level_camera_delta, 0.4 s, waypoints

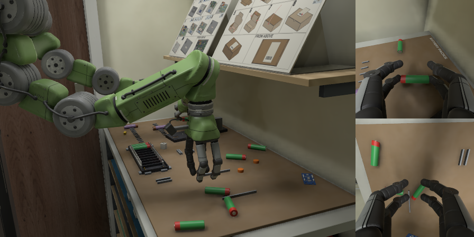R 45 335 750, 0 100 0, -32 0 95, 25, tips 18 -20 146, 18 20 147, -18 20 146, -18 -21 147. L 32 356 1434, 1 60 80, 100 0 -1, 50, tips 18 33 147, 18 -32 146, -18 -38 147, -18 38 147. Base. Camera 1279, -1 25 97, 100 5 0

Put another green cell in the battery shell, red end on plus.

R499499499500500500499t500501500i500501500m500499500r500500500 L440486424498522500499t500500499i500500500m500521496r500478496 B500500500
